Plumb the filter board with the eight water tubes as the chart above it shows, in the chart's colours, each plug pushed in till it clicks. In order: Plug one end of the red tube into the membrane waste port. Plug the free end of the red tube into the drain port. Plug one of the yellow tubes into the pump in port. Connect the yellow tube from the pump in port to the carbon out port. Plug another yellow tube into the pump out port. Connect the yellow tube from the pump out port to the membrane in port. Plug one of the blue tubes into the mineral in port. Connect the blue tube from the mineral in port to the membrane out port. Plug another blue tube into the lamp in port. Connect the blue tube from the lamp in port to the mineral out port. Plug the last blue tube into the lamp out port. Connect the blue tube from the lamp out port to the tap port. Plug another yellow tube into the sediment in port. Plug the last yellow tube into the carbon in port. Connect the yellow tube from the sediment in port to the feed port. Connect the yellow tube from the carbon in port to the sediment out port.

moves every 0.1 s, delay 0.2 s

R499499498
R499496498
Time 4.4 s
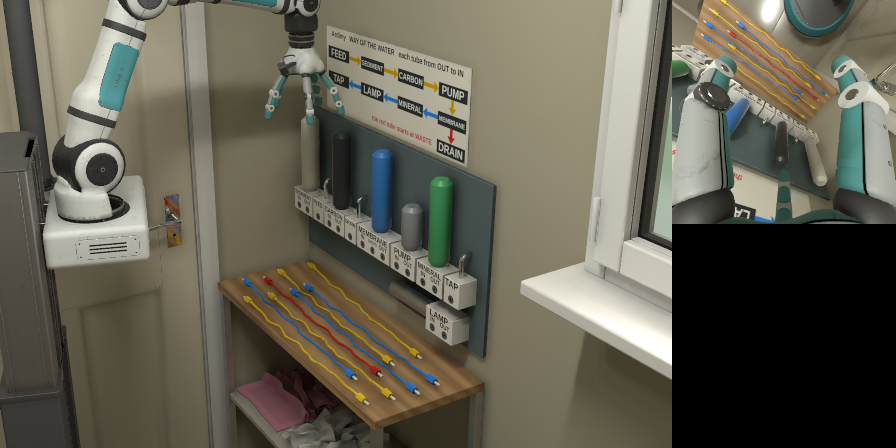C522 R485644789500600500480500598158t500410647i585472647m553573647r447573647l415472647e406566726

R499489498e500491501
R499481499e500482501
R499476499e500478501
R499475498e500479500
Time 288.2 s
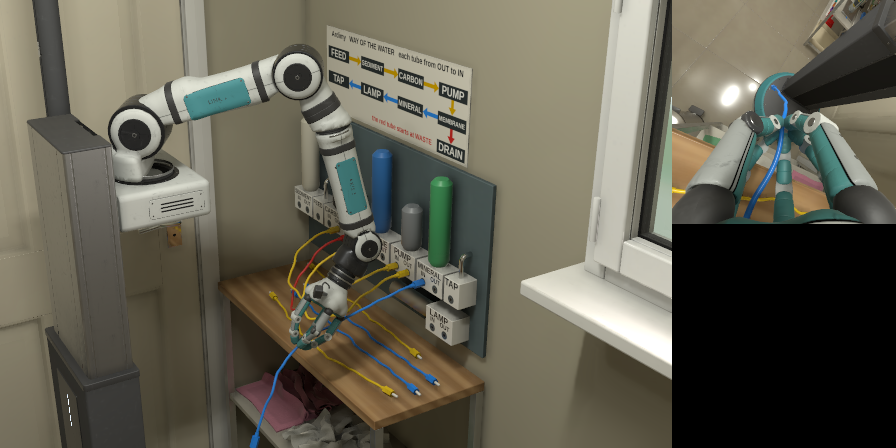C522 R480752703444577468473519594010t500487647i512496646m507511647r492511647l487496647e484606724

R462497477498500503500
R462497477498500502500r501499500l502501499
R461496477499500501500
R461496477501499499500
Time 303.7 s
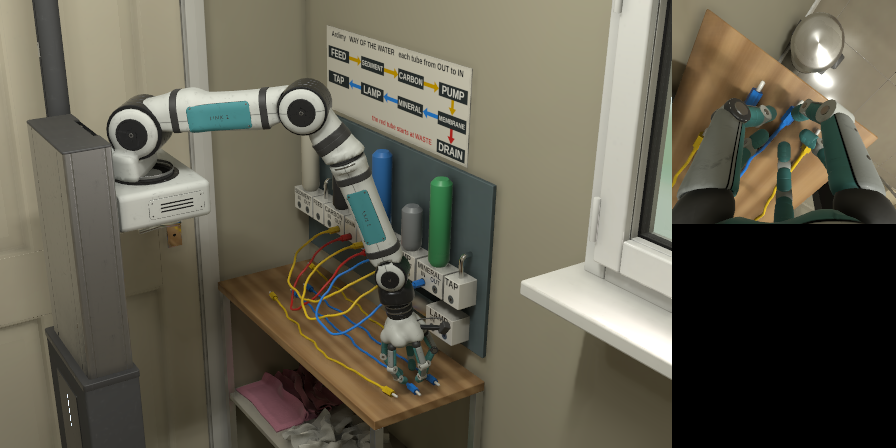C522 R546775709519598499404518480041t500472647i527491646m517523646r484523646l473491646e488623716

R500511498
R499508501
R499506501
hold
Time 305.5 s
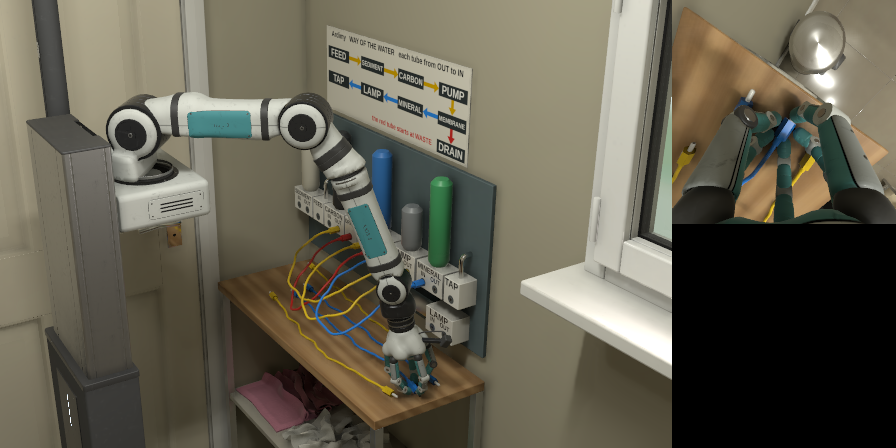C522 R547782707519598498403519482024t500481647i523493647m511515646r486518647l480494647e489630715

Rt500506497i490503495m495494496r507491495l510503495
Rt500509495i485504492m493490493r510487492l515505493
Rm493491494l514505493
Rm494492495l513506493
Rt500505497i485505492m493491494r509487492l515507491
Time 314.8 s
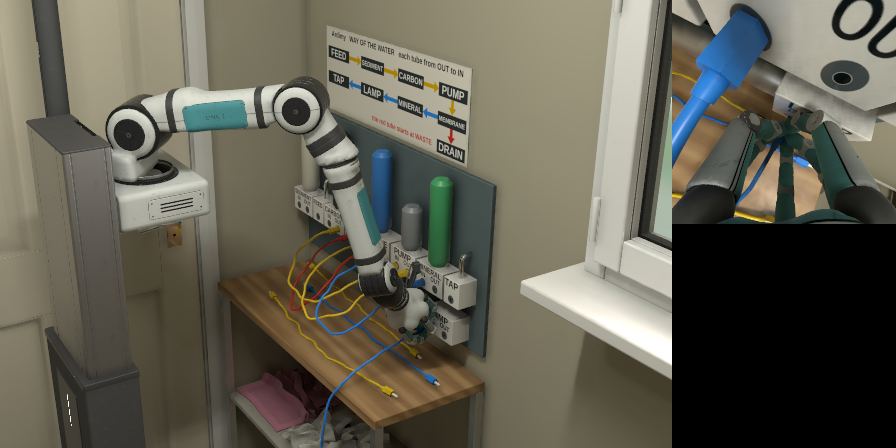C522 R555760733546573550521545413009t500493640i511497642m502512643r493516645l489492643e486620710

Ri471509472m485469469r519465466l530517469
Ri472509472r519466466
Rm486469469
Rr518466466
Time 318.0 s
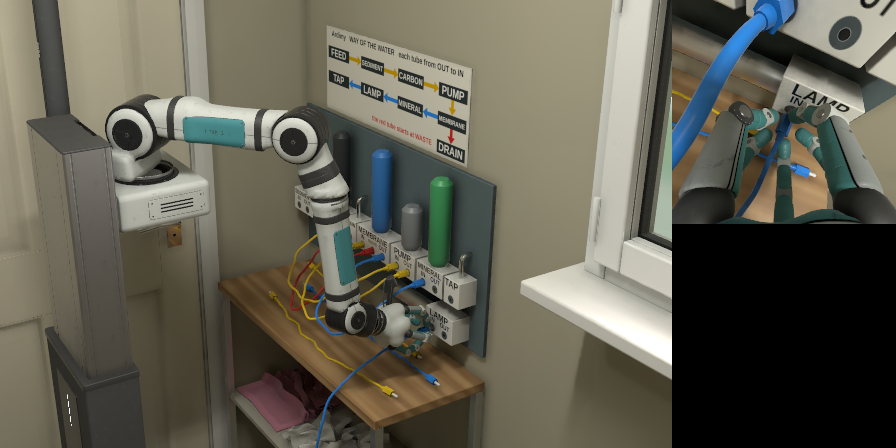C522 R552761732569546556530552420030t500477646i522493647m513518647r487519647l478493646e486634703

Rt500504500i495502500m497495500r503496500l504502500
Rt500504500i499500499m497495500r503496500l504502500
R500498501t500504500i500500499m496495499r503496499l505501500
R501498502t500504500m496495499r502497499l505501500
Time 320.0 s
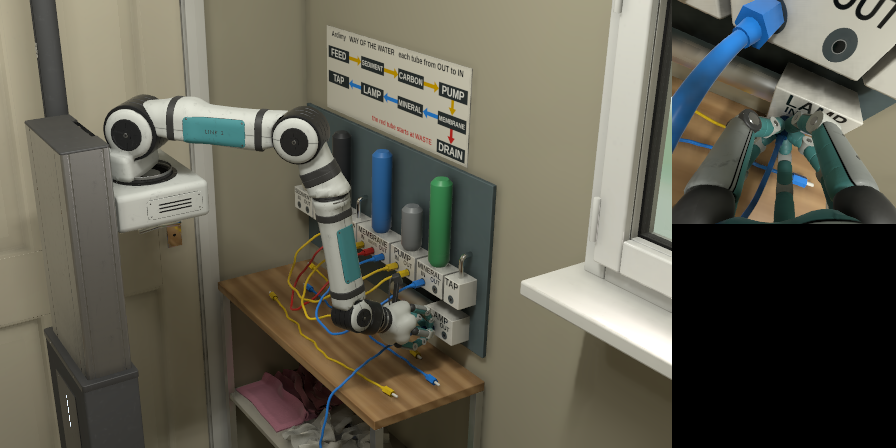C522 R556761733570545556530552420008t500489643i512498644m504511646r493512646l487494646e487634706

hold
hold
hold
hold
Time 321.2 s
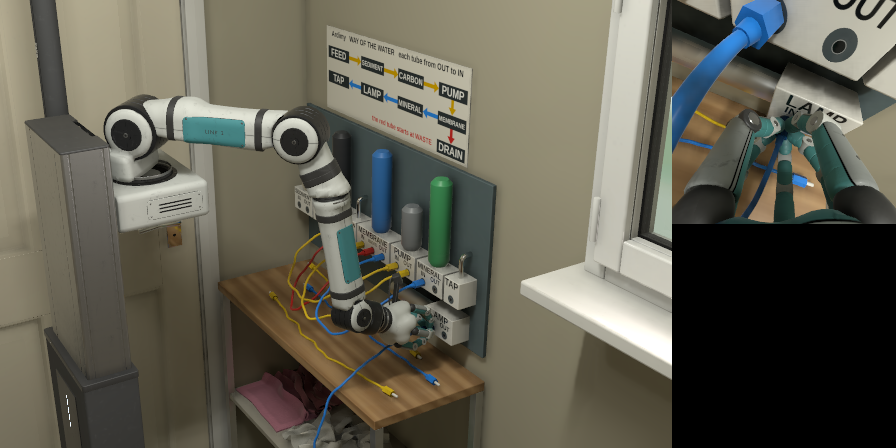C522 R556761733570545556530552420008t500489643i512498644m504511646r493512646l487493646e487634706

hold
hold
hold
hold
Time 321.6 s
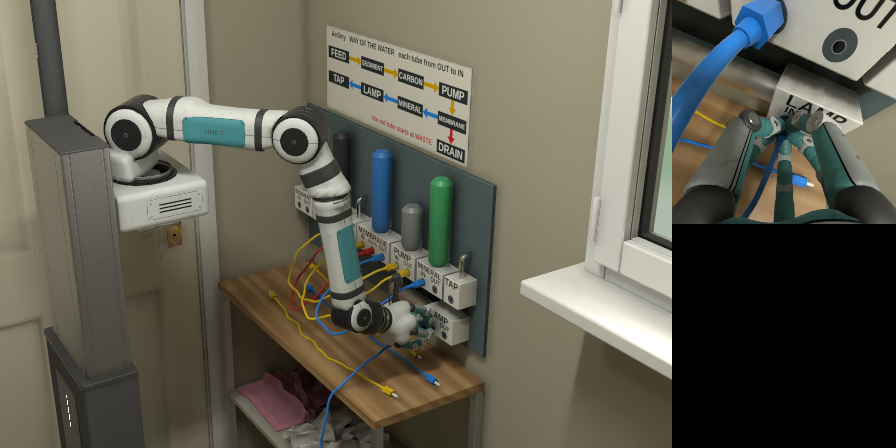C522 R556761733570545556530552420008t500489643i511498644m504511646r493512646l487493646e487634706

hold
hold
hold
hold
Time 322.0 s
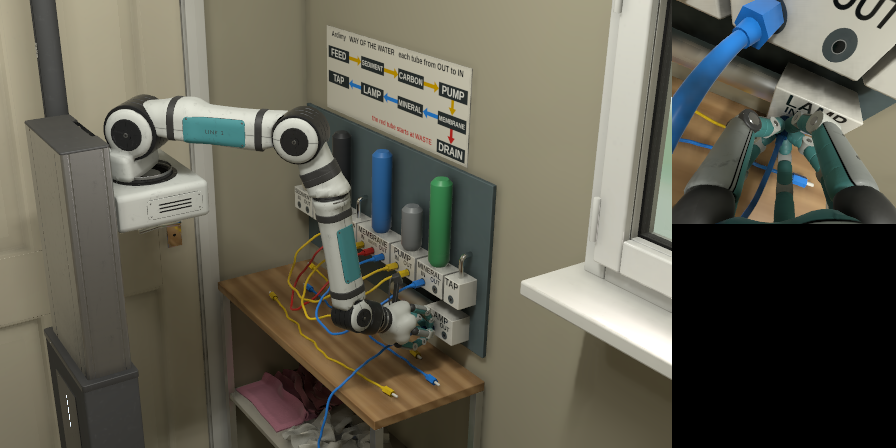C522 R556761733570545556530552420008t500489643i511498644m504511646r493512646l487493646e487634706

hold
hold
hold
hold
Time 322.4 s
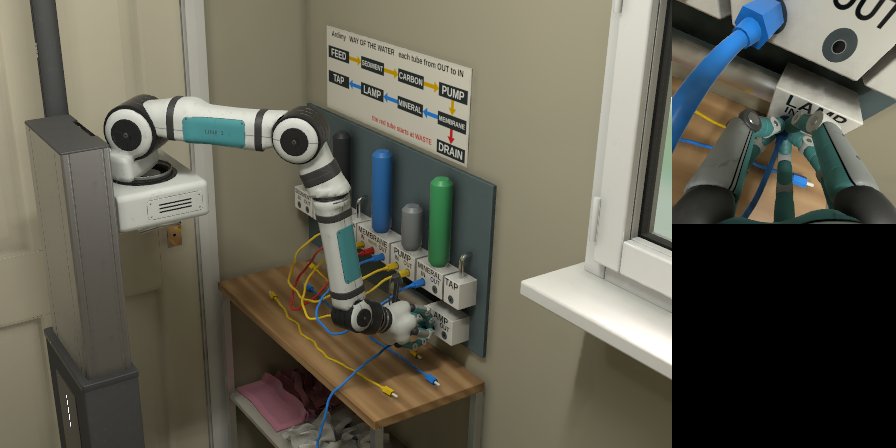C522 R556761733570545556530552420008t500489643i511498644m504511646r493512646l487493646e487634706

hold
hold
hold
hold
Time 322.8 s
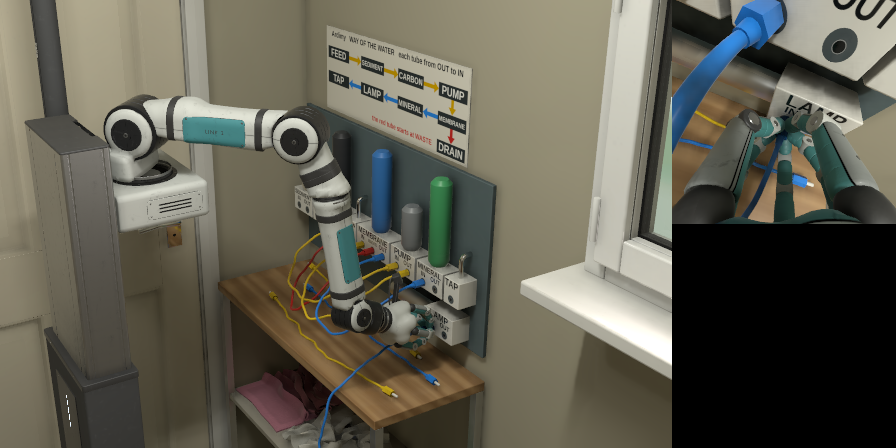C522 R556761733570545556530552420008t500489643i511498644m504511646r493512646l487493646e487634706

hold
hold
R503500503t500521485i471508475m482471471r520471472l533513472
R499499500t500508495i487503492m492487491r509487491l514506491
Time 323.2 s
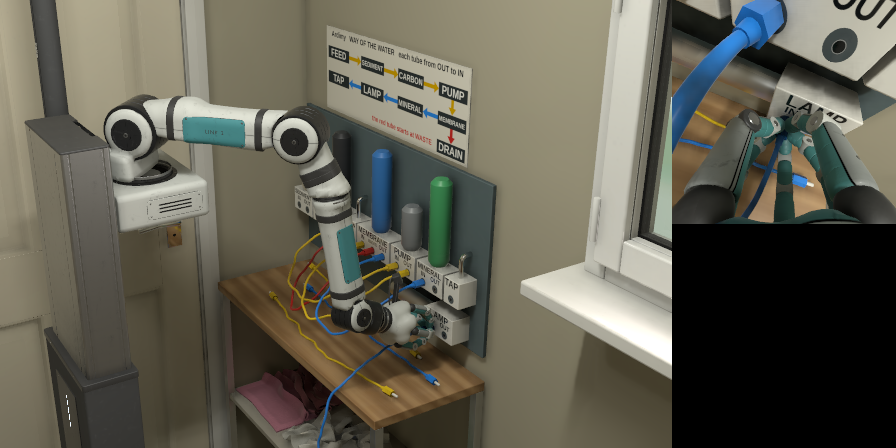C522 R556761733570545556530552420008t500489643i511498644m504511646r493512646l487493646e487634706

R497499499t500499500i501500500m499500500r500499500l500501500
R495498498m500501500r499500500l499500500
R490496495
R485494491500499500500t500500499i501500500m500500499r500500499l500500499
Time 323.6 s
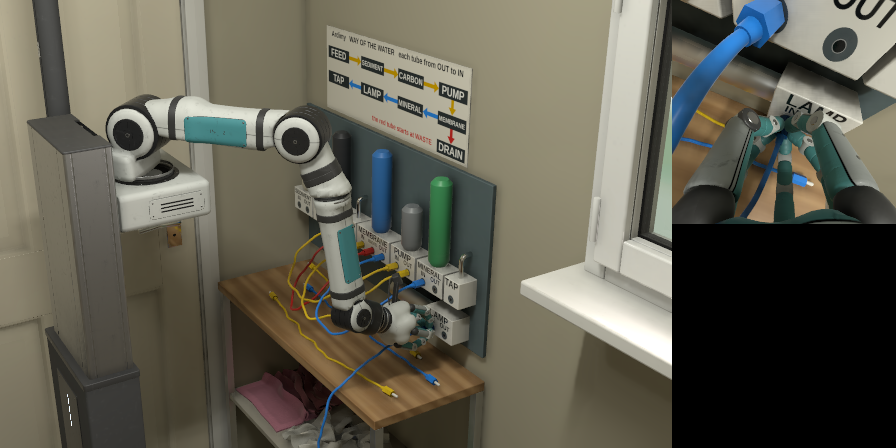C522 R555760733570545556530552420012t500487644i512498644m505512647r492513647l485493647e487634705

R481491487498496499500t500498500i503499500m501501499r499501499l498500499
R480490486496492497500t500492501i508497501m506506500r496506500l493499500
R481491487492484495500t500488502i511495502m509509500r493509500l490498501
R483492488488477492500t500490502i510495502r494507500l492499501
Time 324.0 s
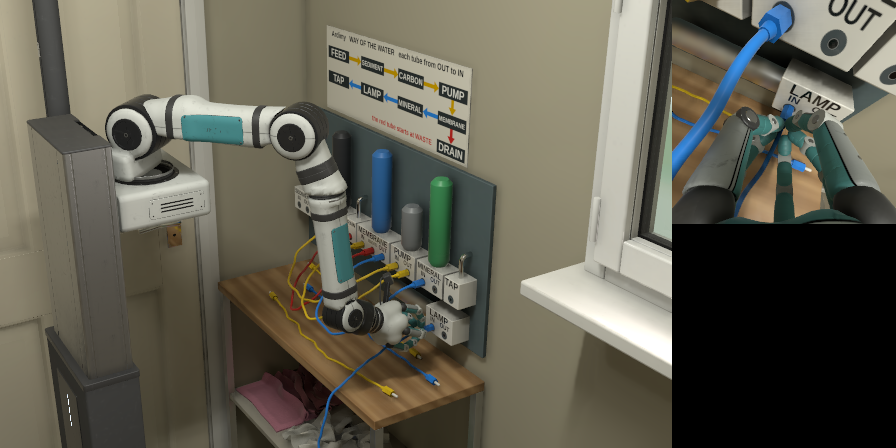C522 R549758729568546557534550420014t500486644i514497644m506513646r491514646l484493646e485631701

R484492489486473491500t500494502
R484493490486472491500t500497501i503498501m503503501
R484494490486471491500i502499501l499500500
R484494490486471491500l499500500
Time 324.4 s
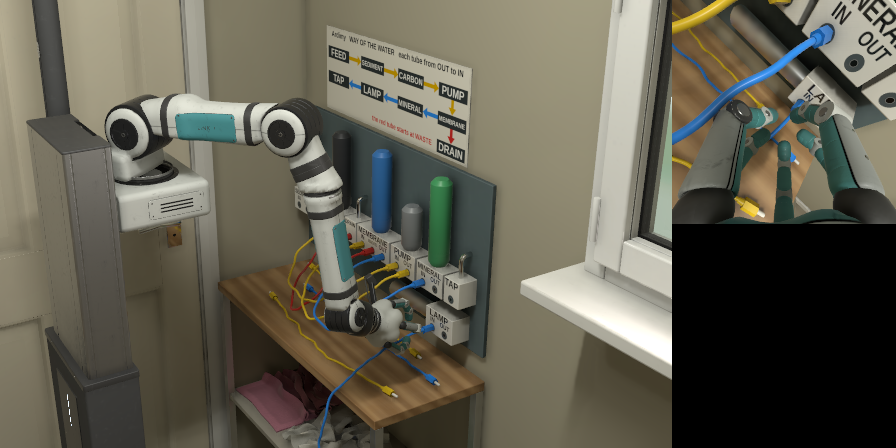C522 R541755724552550569564531430036t500474646i524492646m514521646r484522646l475491647e482627693

R485495491486471491500
R486495492486471491500
R485495493486471492500
R485495494486470493500
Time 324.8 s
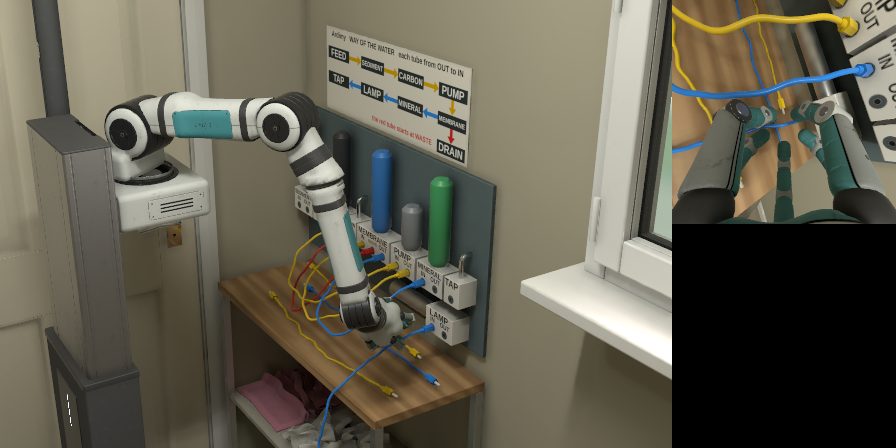C522 R534754720528560575591508459038t500473646i525492647m516522647r484522646l475491647e480623691

R486496494487470493500
R486497494487470493500
R486497494488469494500
R486497495488469495500
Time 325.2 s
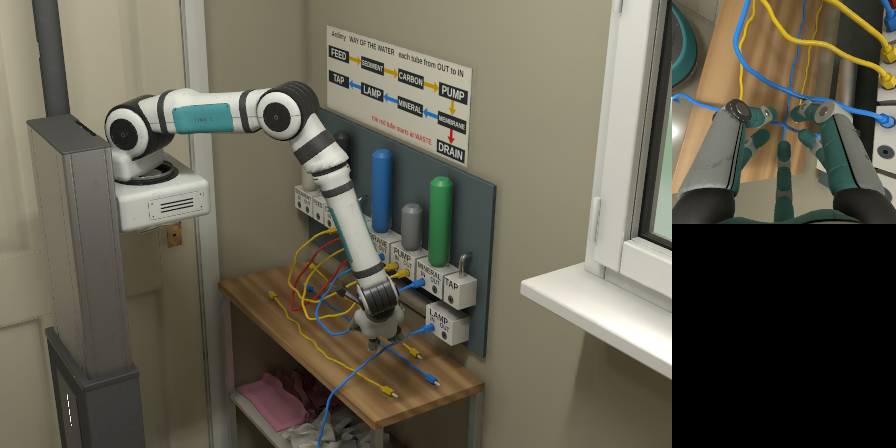C522 R527753717504572569600493501038t500473646i526492647m516522647r484522646l474491647e480618693

R486498496489469496500
R486499496489469496500
R486501496490468497500
R487503498490468498500
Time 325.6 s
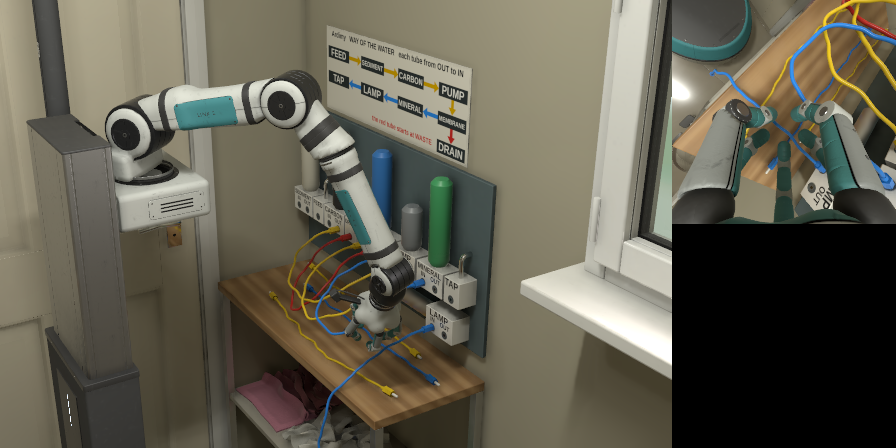C522 R521752714482583552588490546038t500473646i526492647m516522647r484522646l474491647e482614698

R492507500491468498500
R497510503491468498500
R501511506492468499500
R504510508492467499500
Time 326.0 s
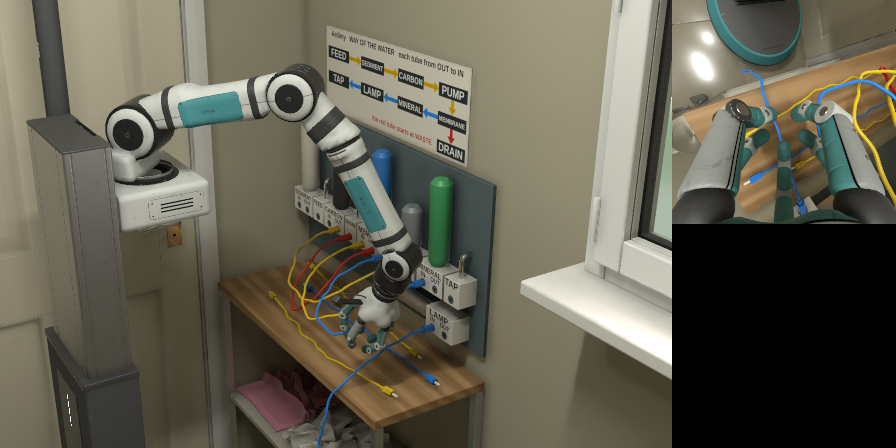C522 R517756712465590524552497586038t500473646i526492647m516522647r484522646l474491647e485614709

R506509508492467499500
R507508508493469498500
R506507507494474499500
R505504505495480500500
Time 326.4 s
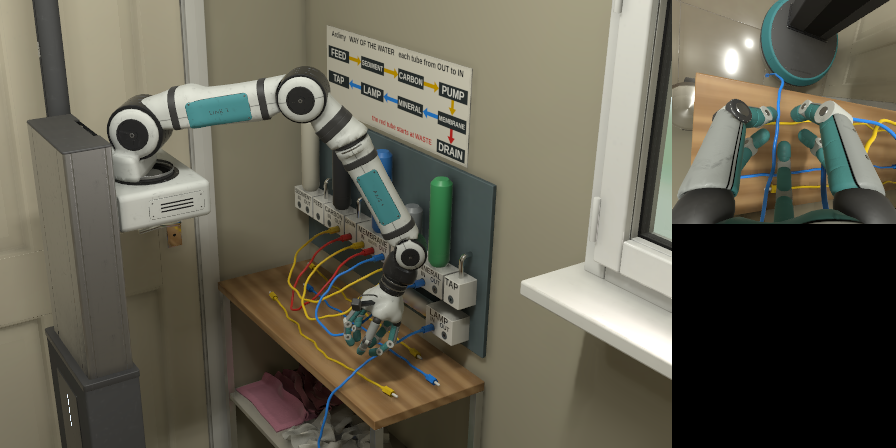C522 R519760714461592499512506599038t500473646i526492647m516522647r484522646l474491647e487617719

R503502503497486500500
R501502502498491499500
R500501501499495499500
R499500500499498500500
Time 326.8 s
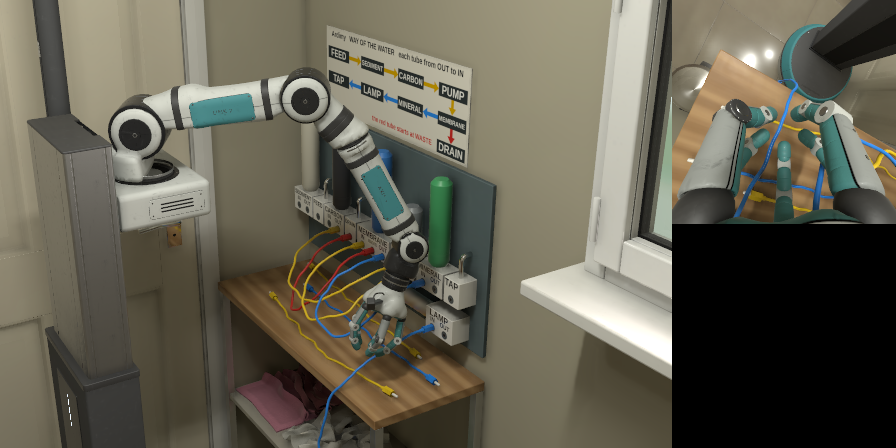C522 R522762715463591483484512598038t500473646i526492647m516522647r484522646l474491647e488619727

hold
hold
hold
R491507497500499500500
R483514494
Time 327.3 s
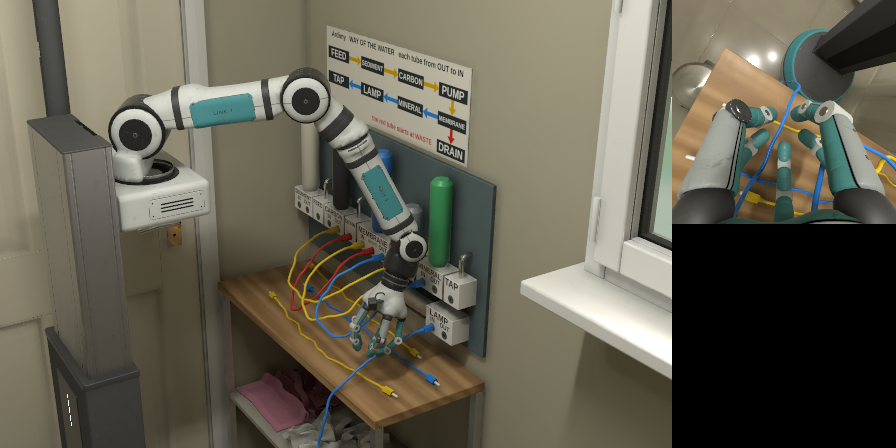C522 R522762716464591481482513597038t500473646i526492647m516522647r484522646l474491647e488620728

R479518493500499500500
R482517493
R488519495
R495519498
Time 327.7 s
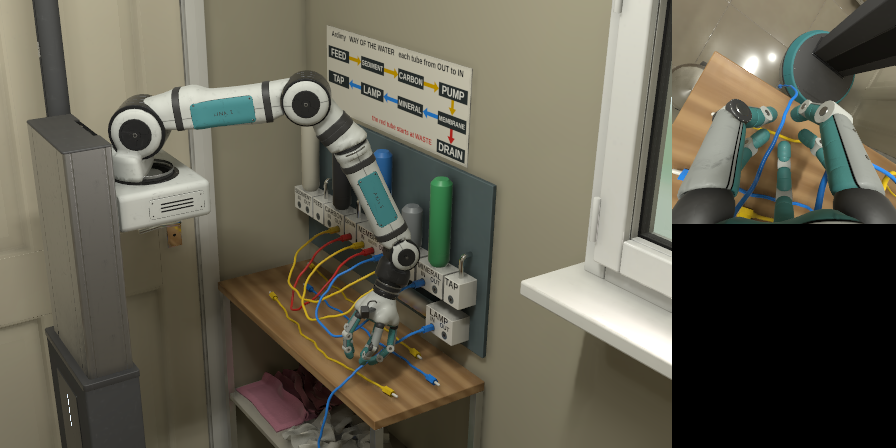C522 R516767714464591480480513597038t500473646i526492647m516522647r484522646l474491647e489621727

R499517500
R499514500
R499507500
hold
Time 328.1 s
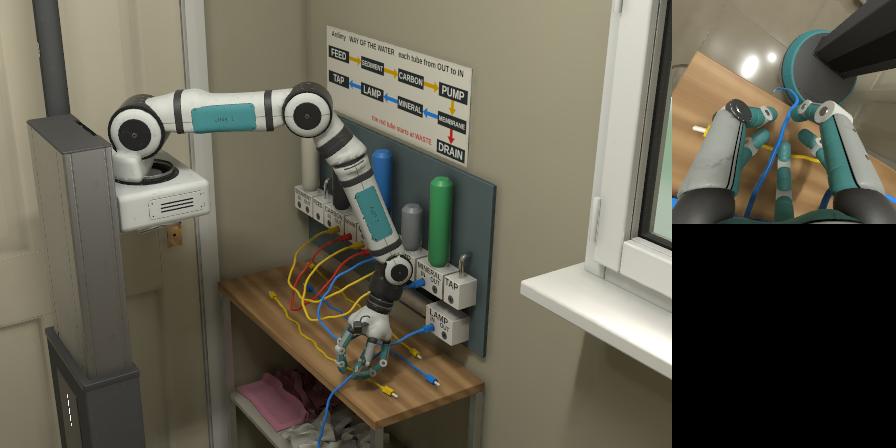C522 R514775713464591480480513597038t500473646i526492647m516522647r484522646l474491647e489628726

R499499500
hold
Rt500501500i498501500m499498500r500499500l502501500
R500501500t500505500i495502500m497496500r502496500l505502500
R499503500t500508500m497496500r505494500
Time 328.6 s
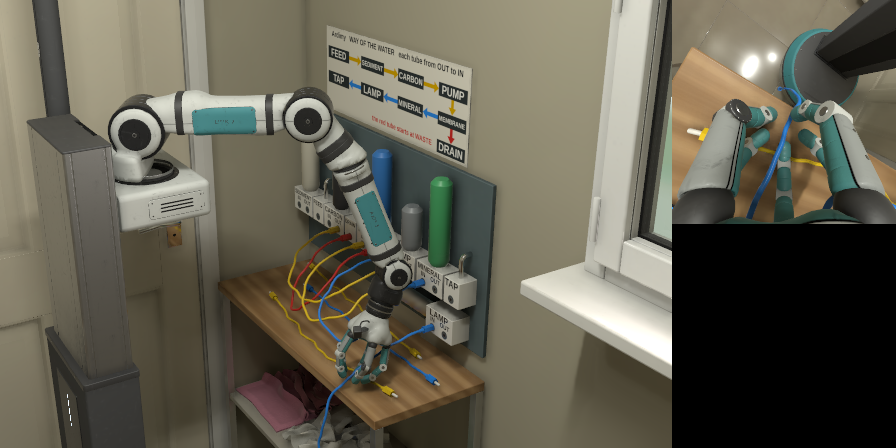C522 R513778713464591480480513597038t500473646i526492647m516522647r484522646l474491647e490630726

R498503500t500505500i495502500m497495500r506493500l505502500
R498501499t500505500i495502500m497495500r503496500l505502500
R498501499t500501500i499500500m499499500r500499500l501500500
R497502499t500504498i494502497m496495497r502496497l506502497
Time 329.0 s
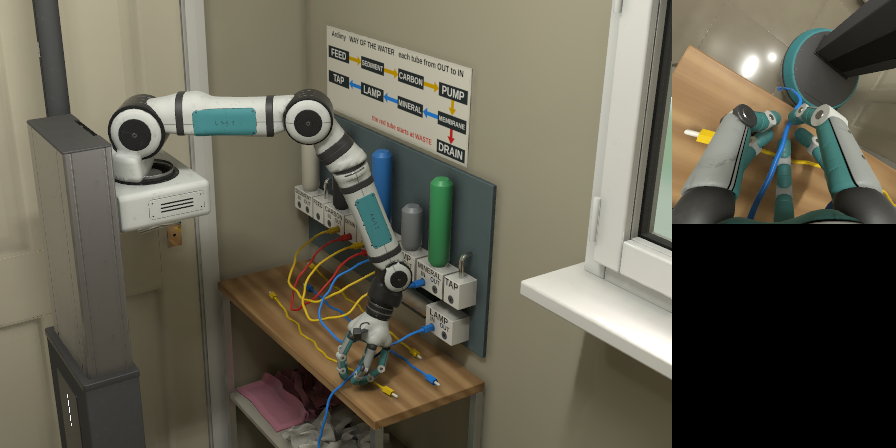C522 R513779713464591480480513597025t500480646i520494647m513517647r489516647l480493647e490631726

R495502499t500501500i498500500m499498500r501499500l502501500
R495502499t500501500i497501499m498498499r501499500l503501499
R495503498t500502499i496501498m497496498r503497499l504501498
R495503498t500504498i495502497r503496497l505501497
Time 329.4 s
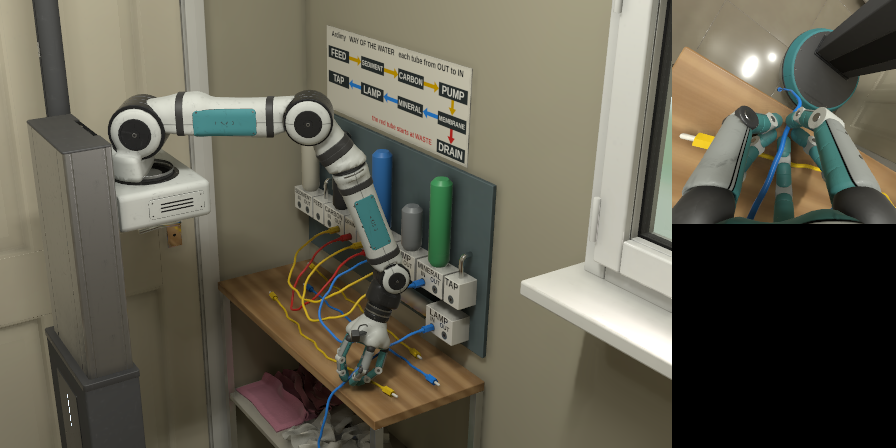C522 R512780712464591480480513597018t500483646i516495646m510514646r490514646l484495646e490631726

R495503499t500499501i502499501m501501501r499501501l499499501
R495503499t500501500i499500500m499499500r501499500l501500500
Ri499500499m499498499r501498499l502501499
Rt500499501i502499502m501502501r499501501l498500501
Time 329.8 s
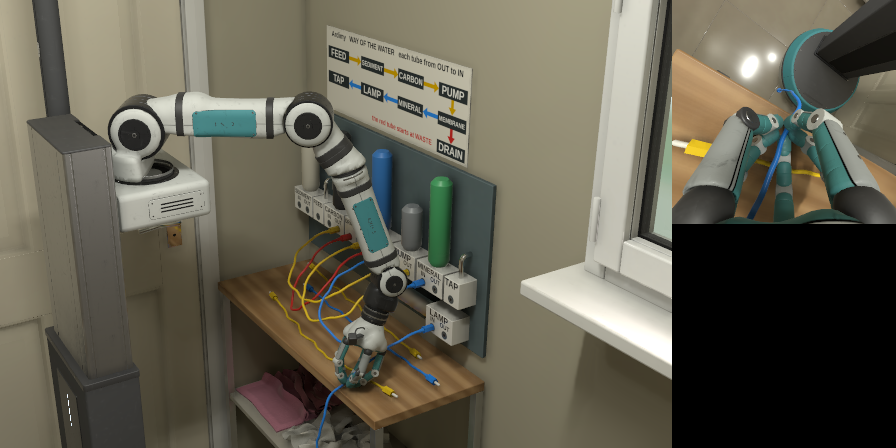C522 R511782712464591480480513597014t500484646i514495645m508512645r491512645l486495645e490632725

Ri503499503m502503502l497499502
R499499500i504499503
hold
Ri500501500
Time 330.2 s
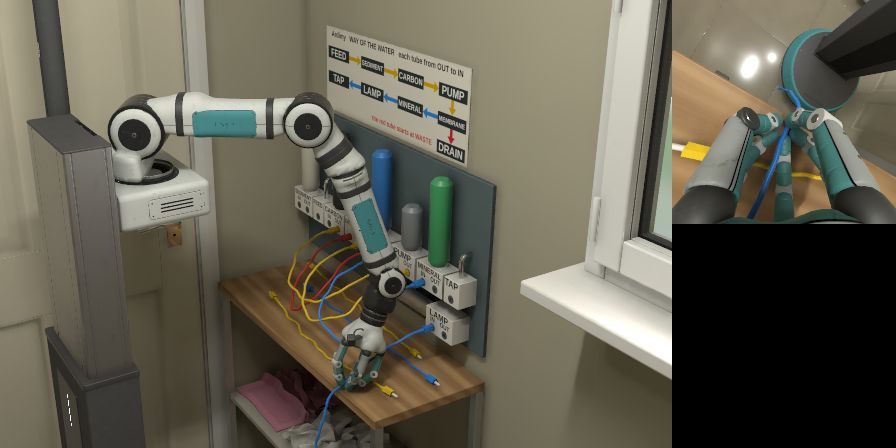C522 R510782711464591480480513597016t500483646i516495647m509513646r491513646l485495646e490632725

hold
Ri499500500
hold
hold
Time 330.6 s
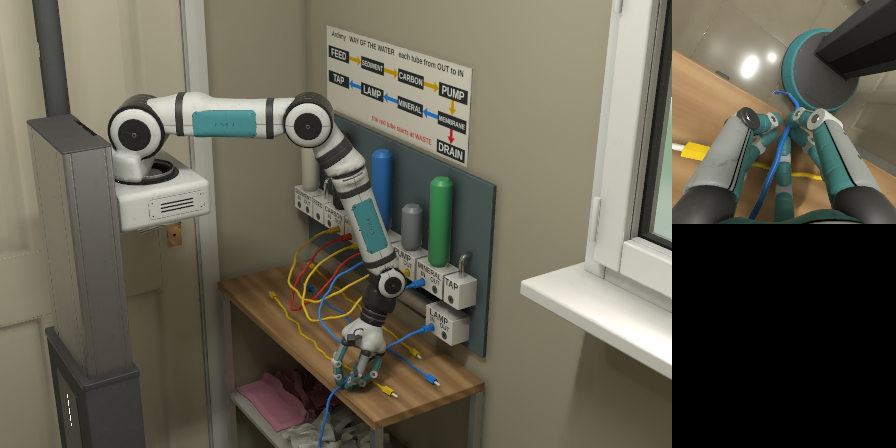C522 R510782711464591480480513597017t500483647i517495647m510514647r490513646l484495646e490632725

hold
hold
hold
hold
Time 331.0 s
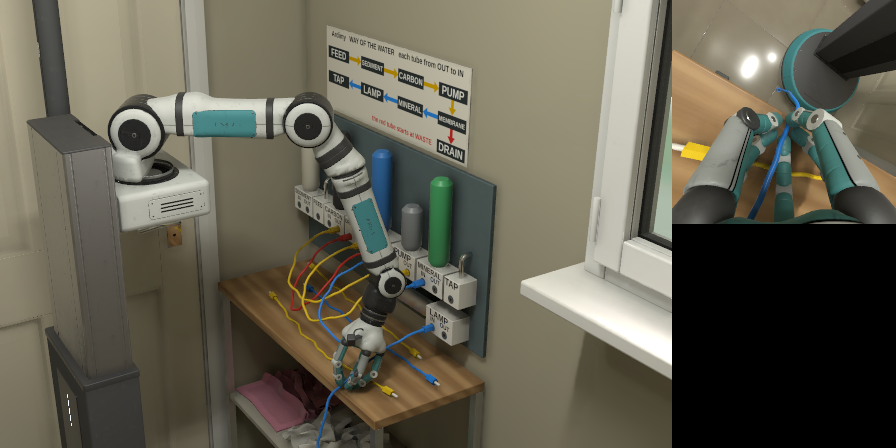C522 R510782711464591480480513597017t500483647i516495647m510514647r490513646l484495646e490632725

hold
hold
hold
hold
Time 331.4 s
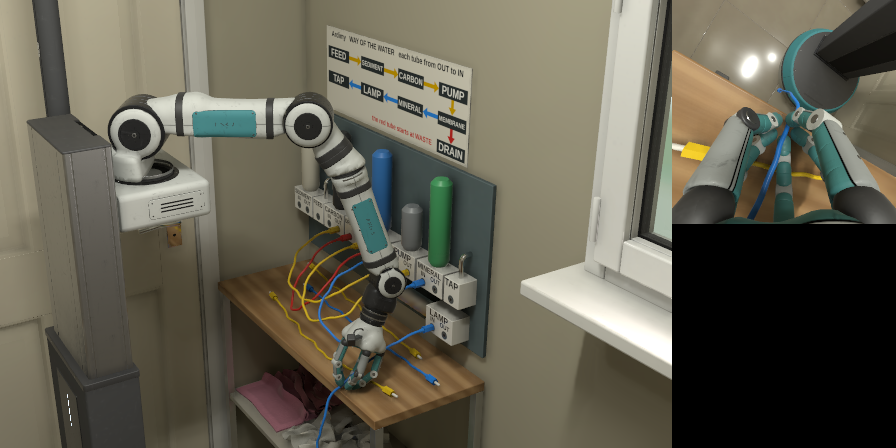C522 R510782711464591480480513597017t500483647i516495647m510514647r490513646l484495646e490632725

hold
hold
hold
hold
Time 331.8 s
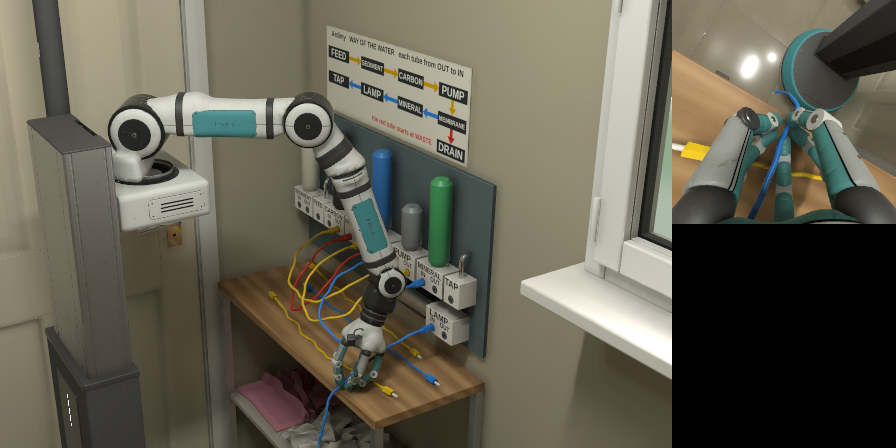C522 R510782711464591480480513597017t500483647i516495647m510514647r490513646l484495646e490632725

hold
hold
hold
hold
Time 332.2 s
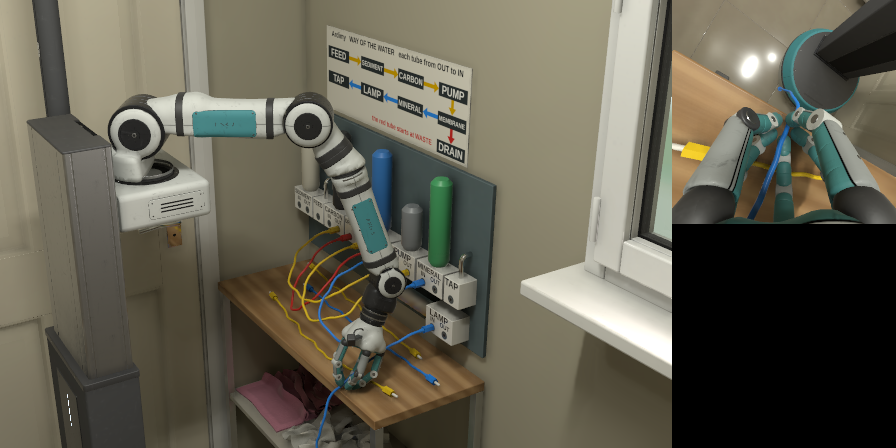C522 R510782711464591480480513597017t500483647i516495647m510514647r490513646l484495646e490632725

hold
hold
hold
hold
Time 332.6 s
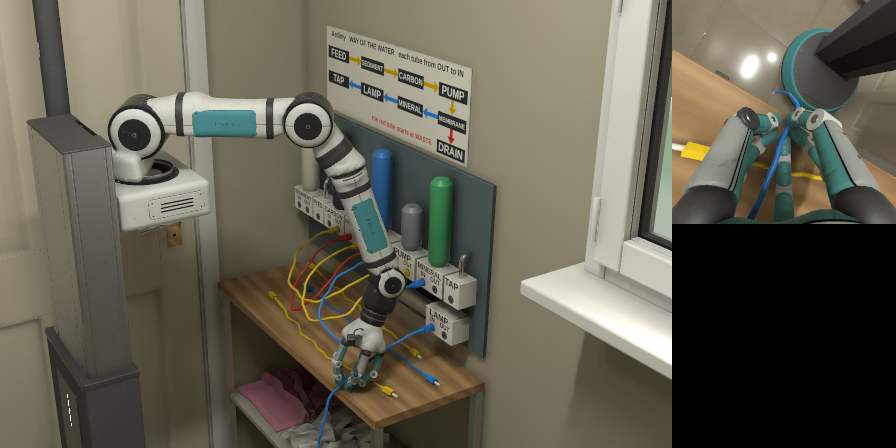C522 R510782711464591480480513597017t500483647i516495647m510514647r490513646l484495646e490632725

hold
hold
hold
R498499499t500502500i497501499m499498500r501499500l501501500
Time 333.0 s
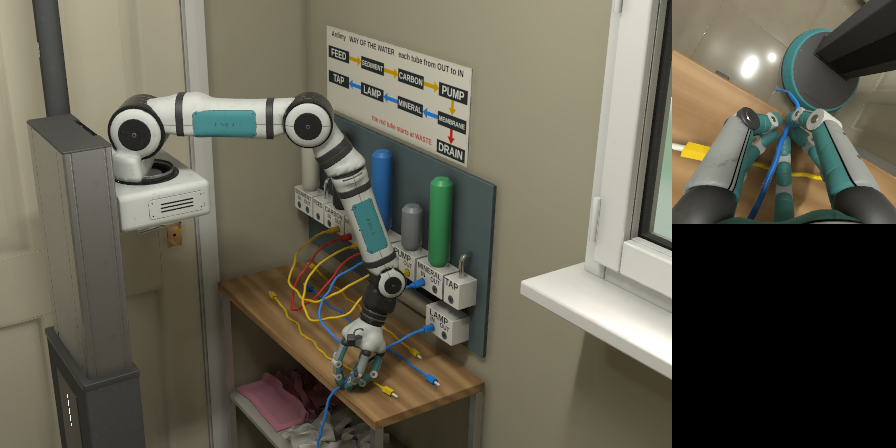C522 R510782711464591480480513597017t500483647i516495647m510514647r490513646l484495646e490632725

R497499498499500501500t500503500r501498500l502501500
R495500497499500502500t500504498i494502497m497495497r503496498l504502498
R494500497499500502500t500505498i493502497m496494497r504495497l506502497
R492499494498500504500t500501501i500500501m500499501r500500501l500500501
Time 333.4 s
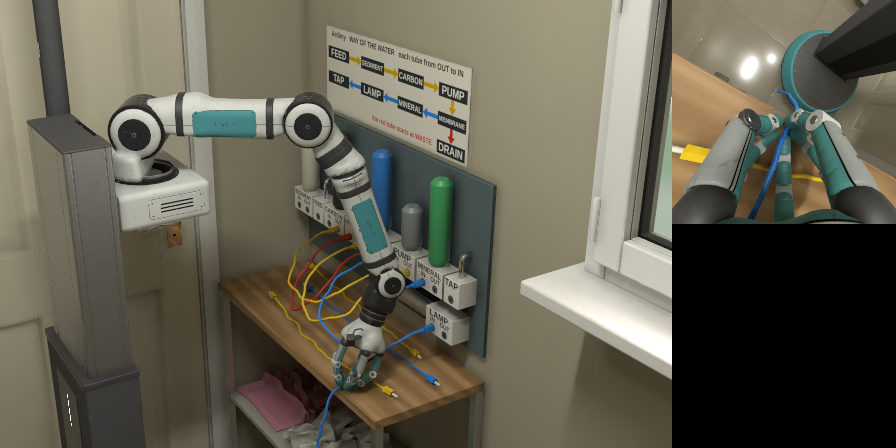C522 R509782711463591480480513597014t500485647i514495646m509512647r491512646l485495646e490632725

R489498491497500505500t500499501i502500501m501502501r499502501l498499501
R485498485496499506500t500502498i496501498m498497498r502497498l504501498
R482497479496498507500t500501499i499500500m500499500r500500501l501500500
R480495472496495507500t500502500i499500500m499499500r501499500l501500500
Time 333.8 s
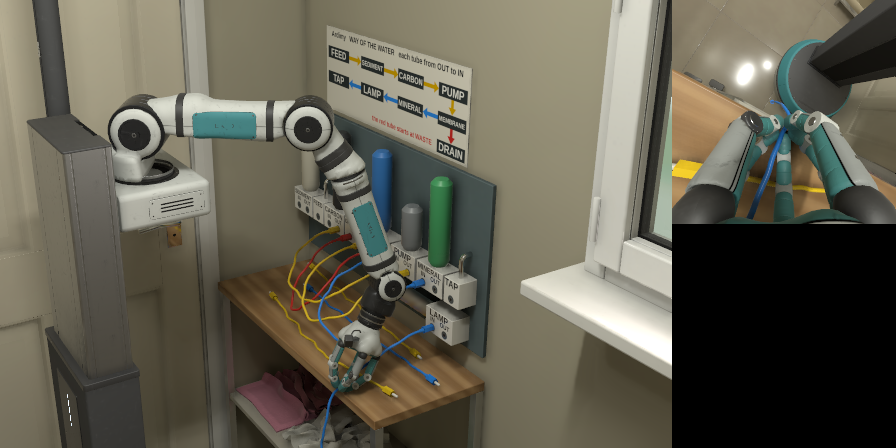C522 R505781707457587476478516596010t500487646i512496646m507510646r492511646l487496646e490634724

R479493467495492507500t500503499i496501498m498496498r503497498l504501498
R479491465495491507500t500504498i495502497m497496497
R480491464495491507500
R478491464495492506500m498497498
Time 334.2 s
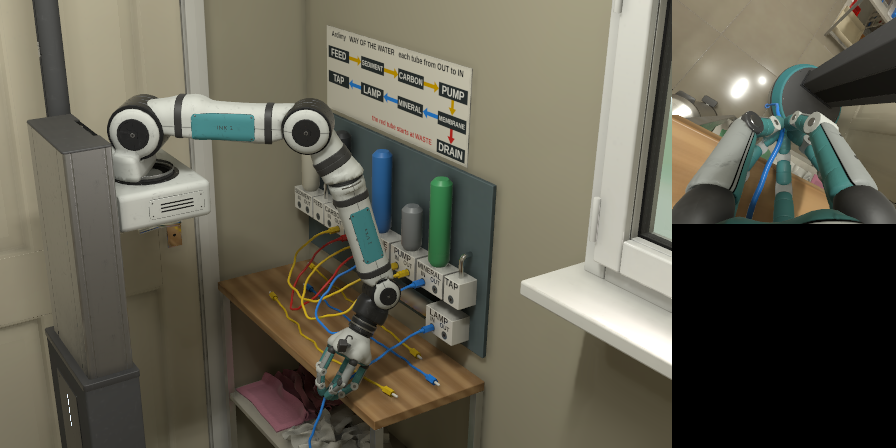C522 R497779693451580467467519593007t500489645i511496645m506509645r492510645l488497645e489634719

R477492464496493505500
R476493465496495504500
R475493466496496504500
R473493467497497503500
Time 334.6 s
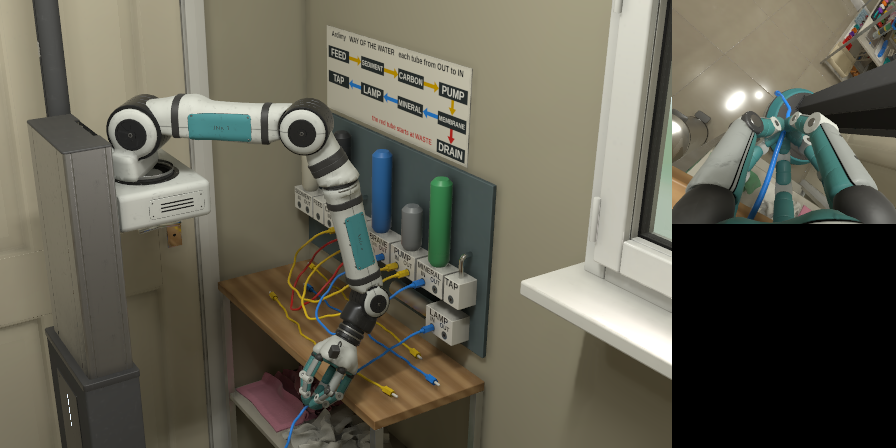C522 R489776680449575458458520588006t500489645i510497645m505509645r492509645l489497645e488632713

R472494467498498502500
R470495468499498500500r503498499
R469495468501498498500
R467496467503499497500
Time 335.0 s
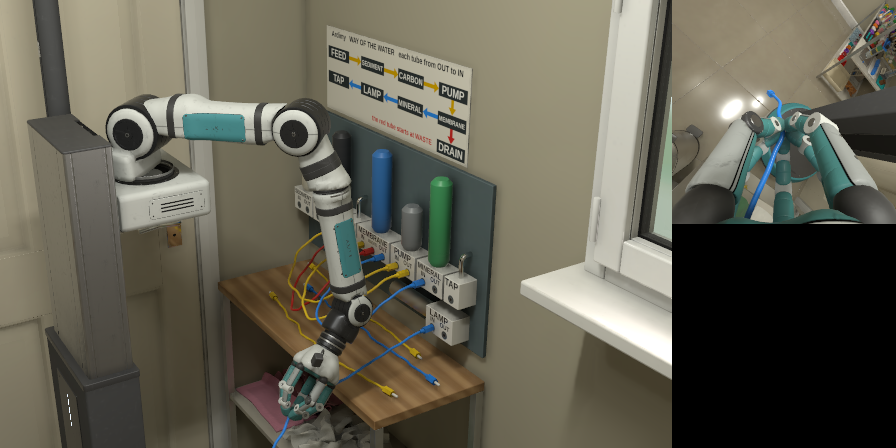C522 R477773664449572453453522586006t500490645i510497645m505509645r492509645l489498644e485629701

R468496468504500496500
R470496472504500496500
R474497477503500496500
R479498482502500497500
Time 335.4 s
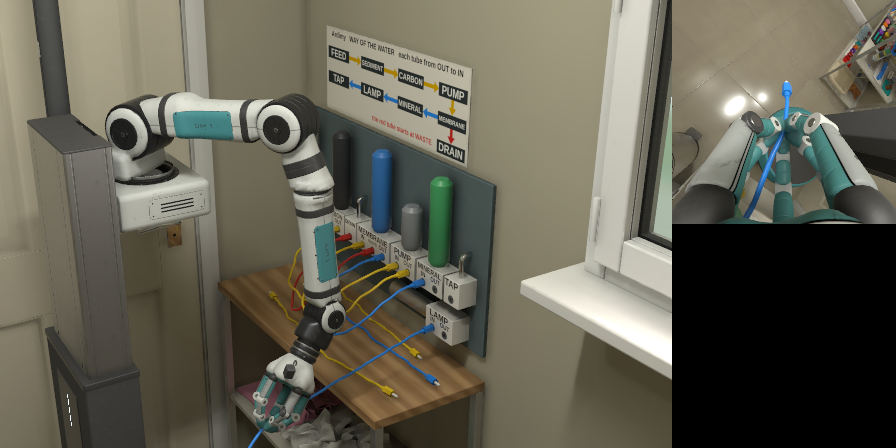C522 R466771653453577457453520586005t500490645i510497645m504509644r491509645l488497645e480624690

R484498486502500498500
R488498490
R492499493500500499500
hold
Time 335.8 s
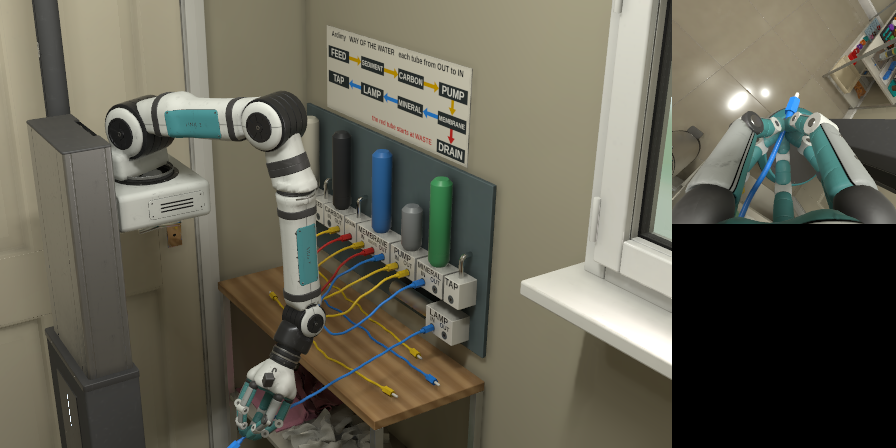C522 R459770646456580459454518587006t500490645i510497645m504509644r491509646l487497645e474620681

R496500498
hold
R497500499
hold
